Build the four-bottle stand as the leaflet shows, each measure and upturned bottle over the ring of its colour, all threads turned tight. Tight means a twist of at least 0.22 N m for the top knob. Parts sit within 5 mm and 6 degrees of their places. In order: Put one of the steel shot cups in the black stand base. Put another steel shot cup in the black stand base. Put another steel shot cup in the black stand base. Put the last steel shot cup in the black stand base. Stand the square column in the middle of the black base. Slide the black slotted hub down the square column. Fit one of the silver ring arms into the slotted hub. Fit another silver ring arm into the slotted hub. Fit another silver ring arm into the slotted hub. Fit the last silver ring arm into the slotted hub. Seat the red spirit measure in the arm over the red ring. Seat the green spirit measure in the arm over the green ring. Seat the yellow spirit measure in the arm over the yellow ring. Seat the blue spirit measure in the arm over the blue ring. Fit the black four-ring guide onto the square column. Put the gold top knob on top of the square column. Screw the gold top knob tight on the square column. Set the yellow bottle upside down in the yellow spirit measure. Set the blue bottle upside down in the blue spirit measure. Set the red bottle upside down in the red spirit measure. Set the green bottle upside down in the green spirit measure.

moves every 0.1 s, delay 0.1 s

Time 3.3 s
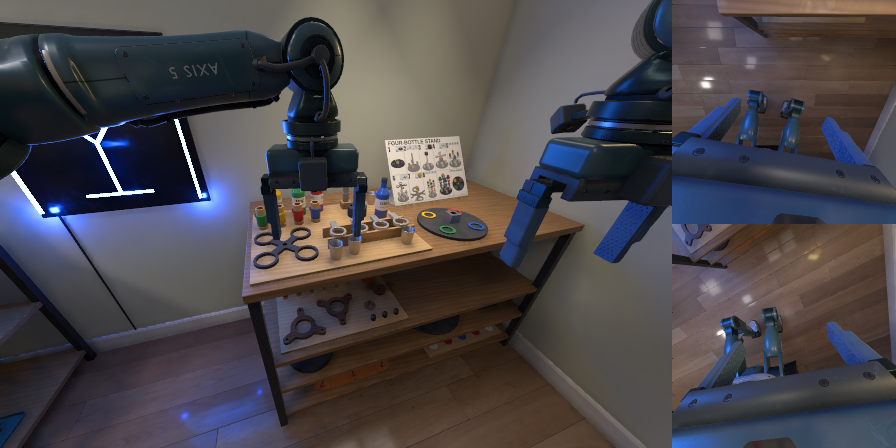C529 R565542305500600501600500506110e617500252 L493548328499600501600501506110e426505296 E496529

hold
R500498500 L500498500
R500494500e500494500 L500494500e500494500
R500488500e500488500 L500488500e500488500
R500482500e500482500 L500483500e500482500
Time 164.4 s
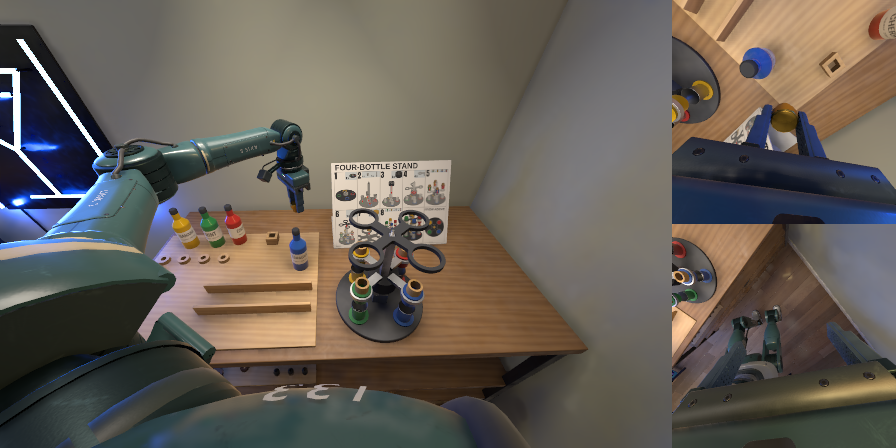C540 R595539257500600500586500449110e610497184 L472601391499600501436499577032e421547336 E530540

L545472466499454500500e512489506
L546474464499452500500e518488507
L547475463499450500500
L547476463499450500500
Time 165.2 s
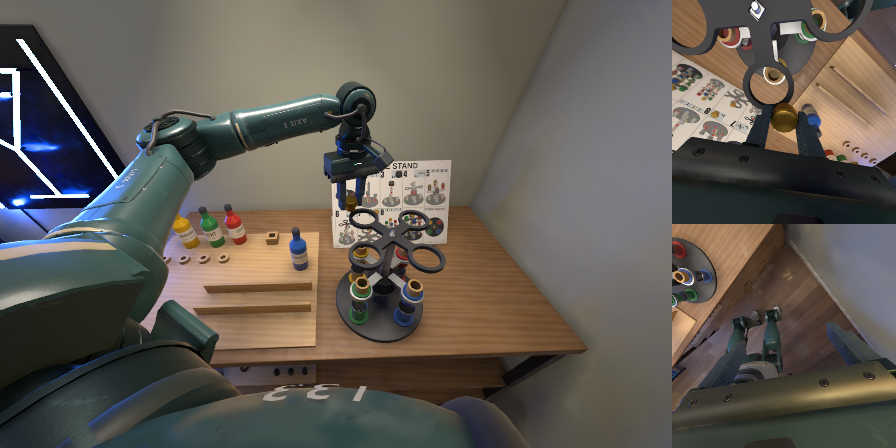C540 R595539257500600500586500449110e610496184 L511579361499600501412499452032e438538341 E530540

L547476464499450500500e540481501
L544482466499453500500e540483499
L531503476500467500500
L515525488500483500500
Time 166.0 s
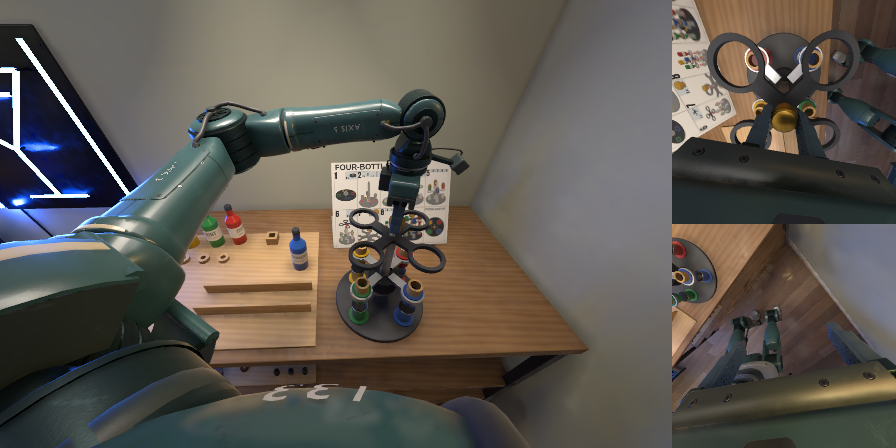C540 R595539257500600500586500449110e610496184 L532581345500600500470500405032e458535342 E530540

L500500500
hold
L499500500500500501500
L498499500501500504500
L498497501502500507500
L498496501502500509500
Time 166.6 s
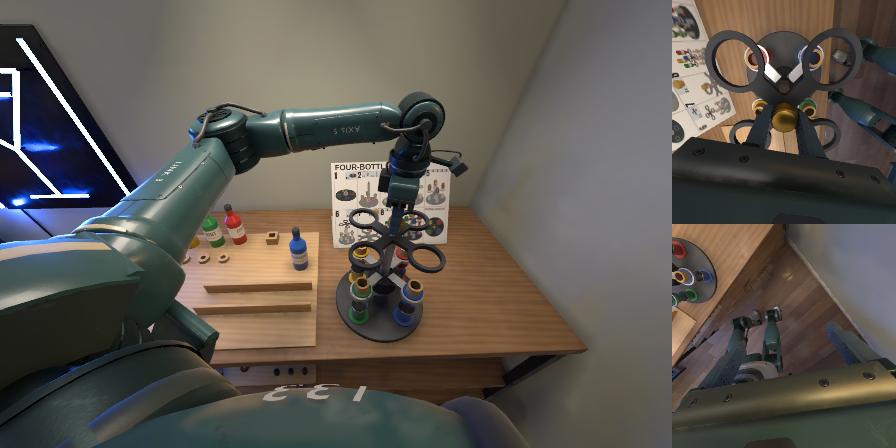C540 R595539257500600500586500449110e610496184 L532581345498600501469500405032e458535342 E530540

L498496501502500508500e512487497
L498498500502500505500
L499499500501500502500
L499500500
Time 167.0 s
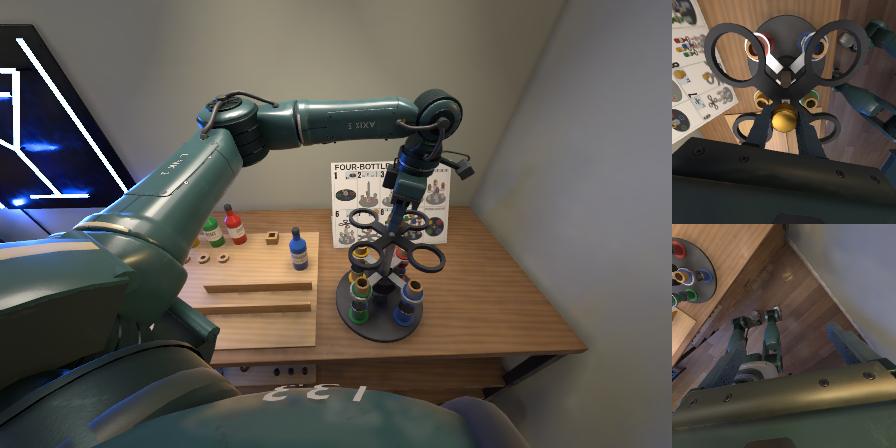C540 R595539257500600500586500449110e609496184 L531580345487599504470500405032e463531341 E530540

hold
hold
hold
L500502500
L500504500
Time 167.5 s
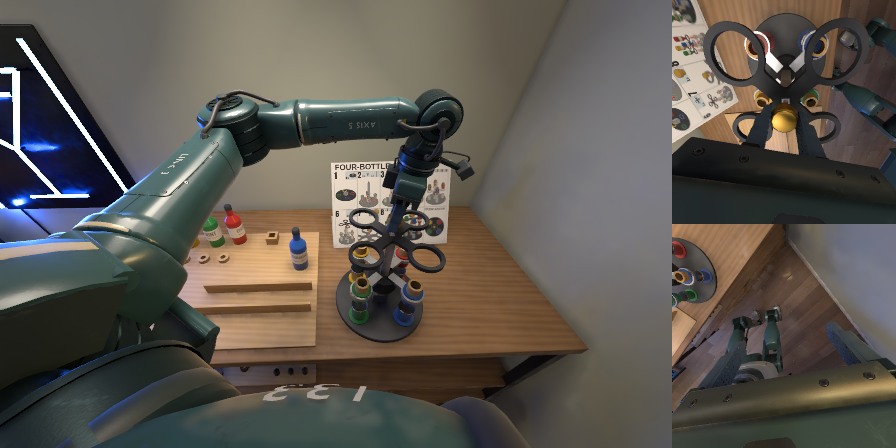C540 R595539257500600500586500449110e610496184 L531580345487599504469500405032e463531341 E530540

L500506500
L500507500
L500508500
hold
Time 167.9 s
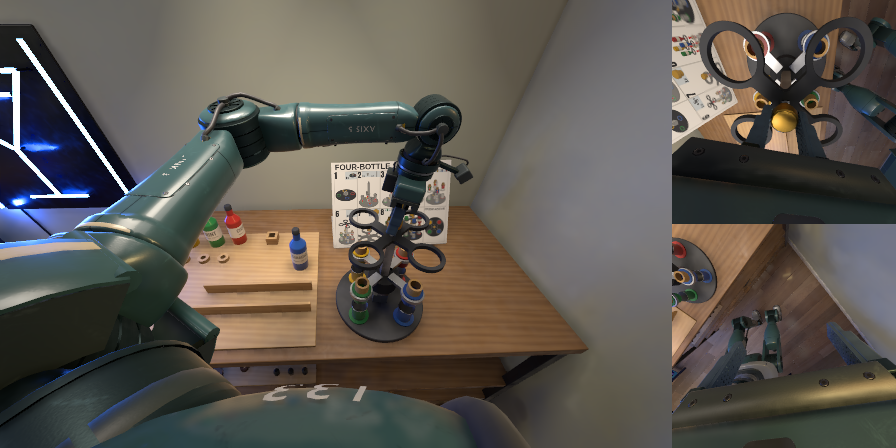C540 R595539257500600500586500449110e610496184 L531581345487599504469500405032e463532341 E530540

L499507500
hold
hold
L500500500
L500494501
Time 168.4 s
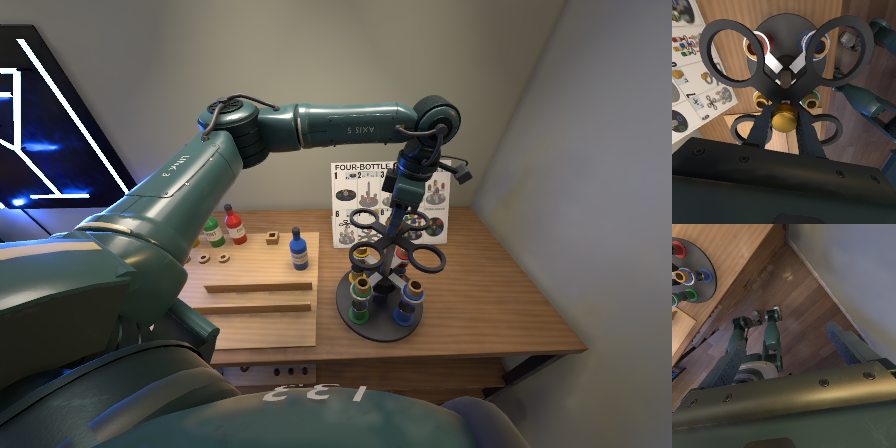C540 R595539257500600500586500449110e610496184 L531582345487599504469500405032e463532342 E530540

L500492501
hold
hold
hold
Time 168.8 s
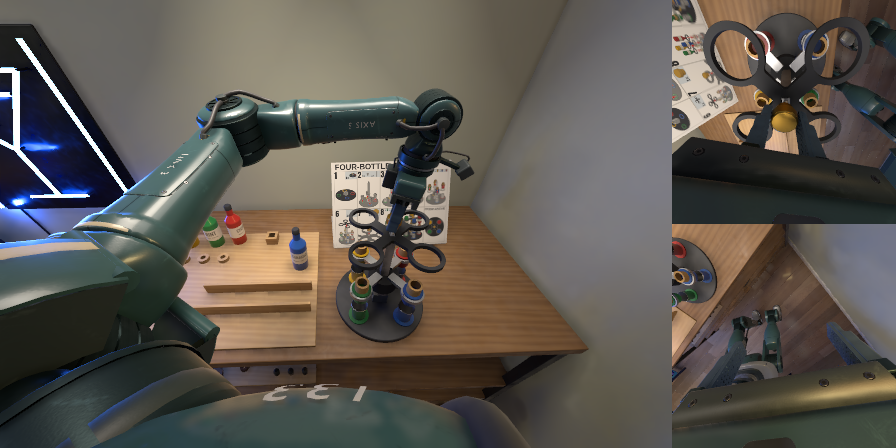C540 R595539257500600500586500449110e610496184 L530579345487599504469500405032e463531341 E530540

L501503500
L502505499
hold
hold
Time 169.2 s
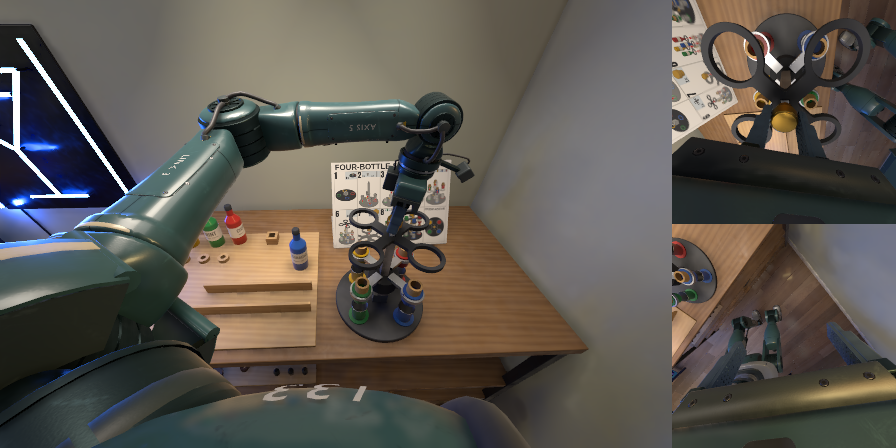C540 R595539257500600500586500449110e610496184 L531581345487599504469500405032e463531341 E530540

hold
L499500500
hold
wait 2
L500502500
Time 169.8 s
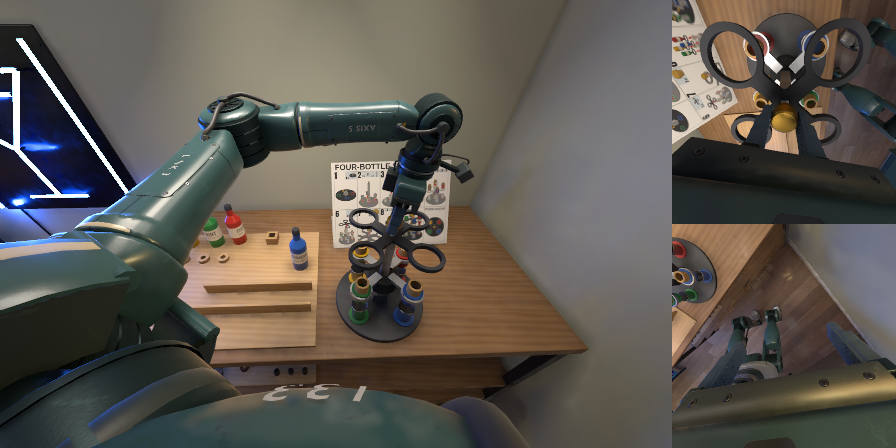C540 R595539257500600500586500449110e610496184 L531581345487599504469500405032e463532341 E530540

L500504500
L500506500
L500506500
hold
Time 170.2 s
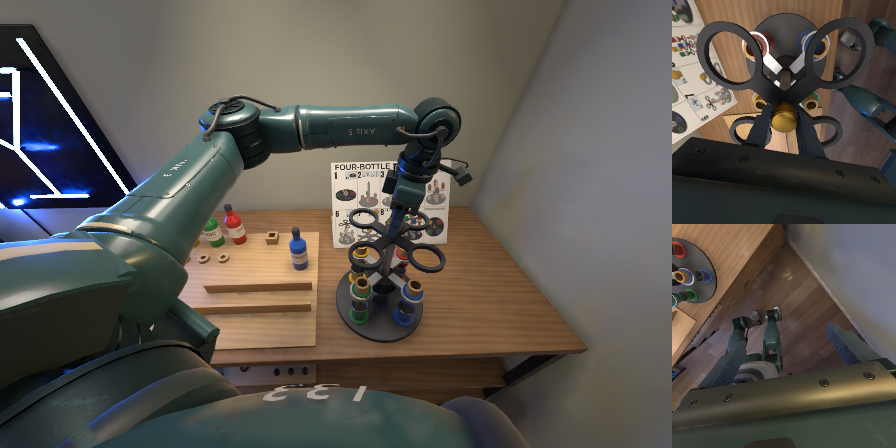C540 R595539257500600500586500449110e610496184 L531583345487599504469500405032e463532341 E530540

hold
hold
L500501501500523500490
L501502502501546499500
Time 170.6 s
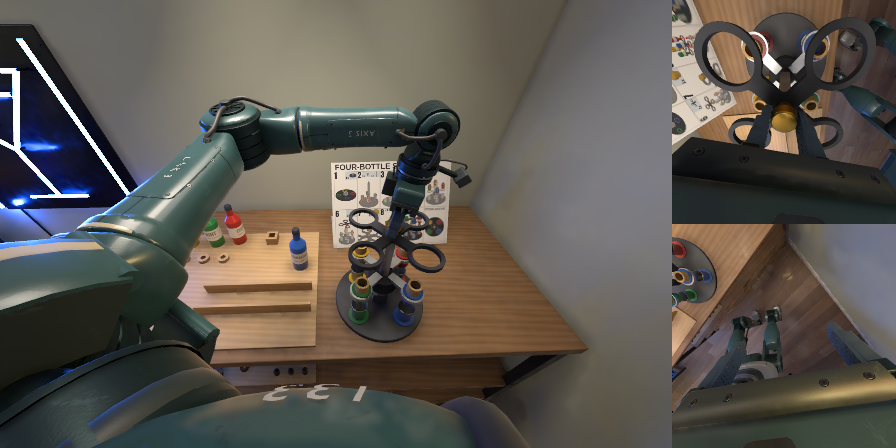C540 R595539257500600500586500449110e610496184 L531583345487599504467499406032e463533342 E530540

L501502502501557499500
L501502502501557499500
L502502502501558498500
L502502501501558498500
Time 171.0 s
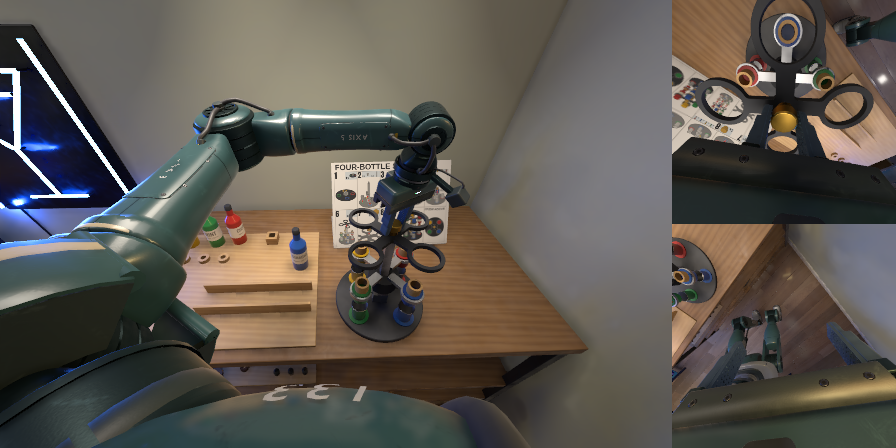C540 R595539257500600500586500449110e610496184 L531583346493599512409499458032e460533342 E530540

L503502500501558498500
L503501500500557498500e485503501
L504501500500558498500
L503501499500558497500
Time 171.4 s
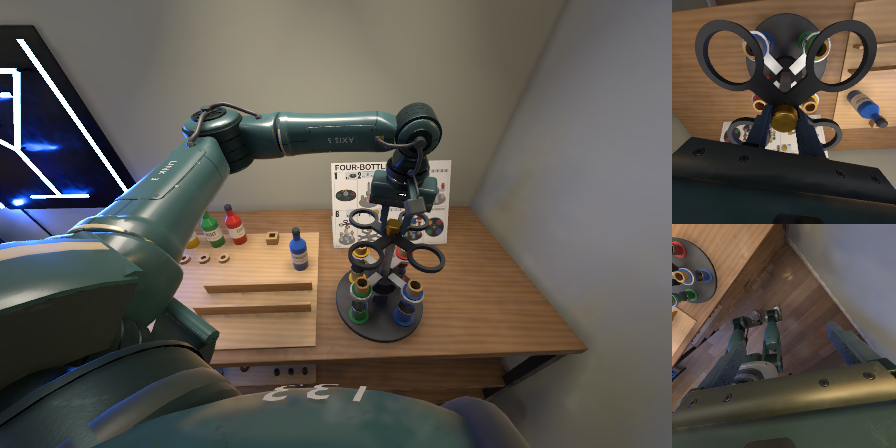C540 R595539257500600500586500449110e610497184 L532584346504599513408498538032e455535342 E530540

L503501498500558497500
L503501498499558497500
L502501497499558498500
L501501497499557499500
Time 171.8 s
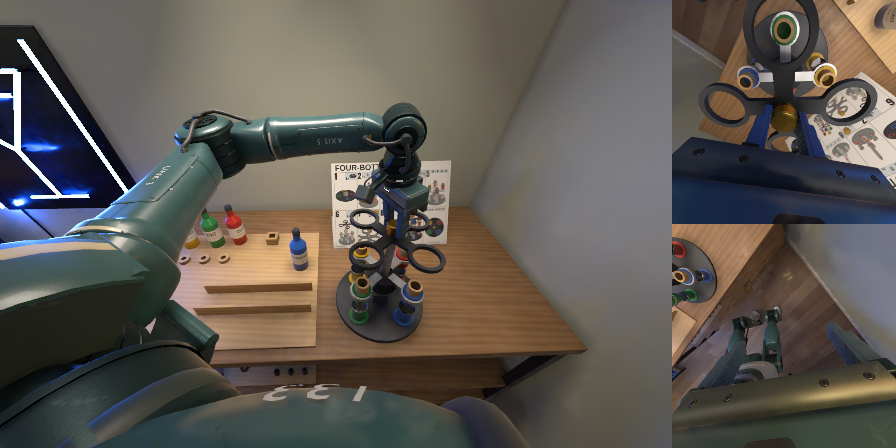C540 R595539257500600500586500449110e610497184 L532584346512599505467499594032e451538343 E530540

L501501497499557499500e500502500
L501501497499559499500
L500501498499558499500
L499501498500557499500
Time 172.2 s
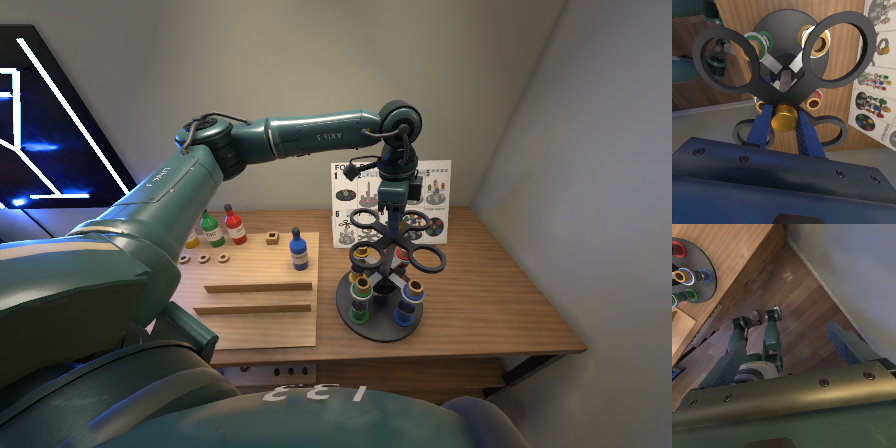C540 R595539257500600500586500449110e610497184 L533584345512599494547500588032e451539343 E530540

L499501498500558500500
L499501499501558500500
L499501500501558499500
L498501500501557499500
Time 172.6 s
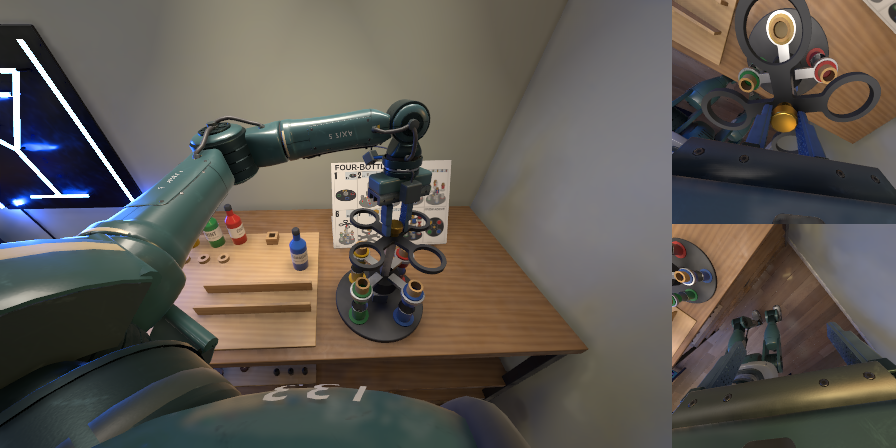C540 R595539257500600500586500449110e610496184 L532584344503599486597501526032e456540343 E530540

L498501501501558498500
L499501501501558498500
L499501501501558498500e508496499
L500501501501558498500
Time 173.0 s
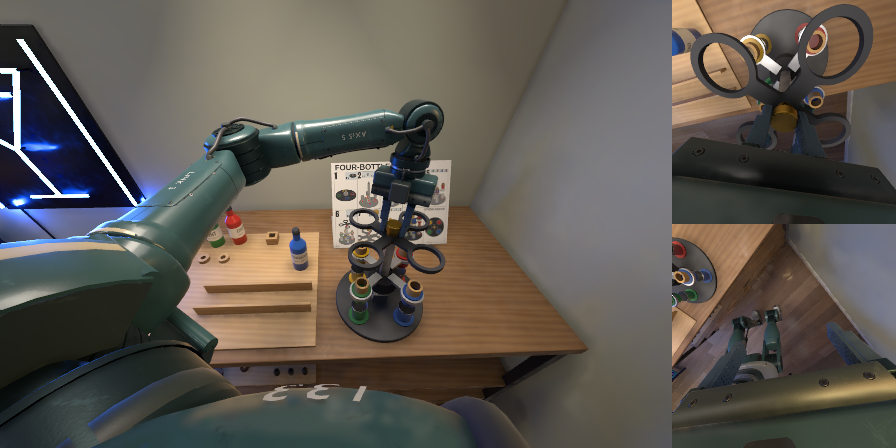C540 R595539257500600500586500449110e610496184 L531584344491599488584501446032e461541342 E530540

L499501502500558498500
L500501501500554499500e503490499
L500501501499535499500
hold
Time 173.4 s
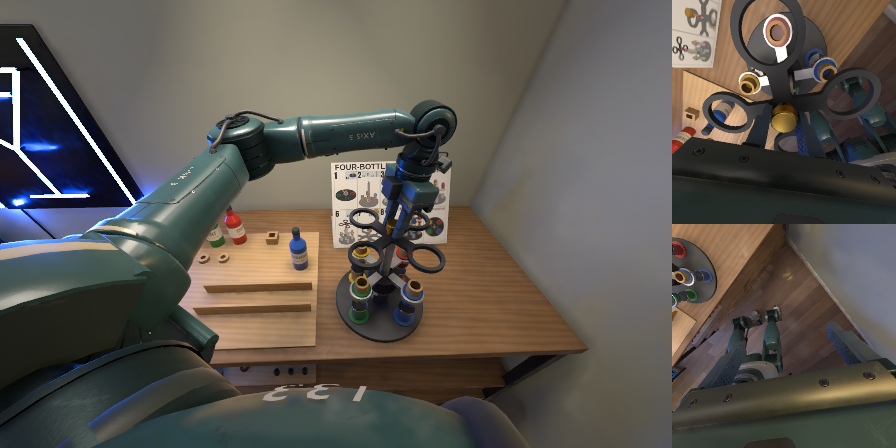C540 R595539257501600500586500449110e610497184 L531584345486599497522501402032e464538342 E530540

hold
hold
L500501500499500500518
hold
hold
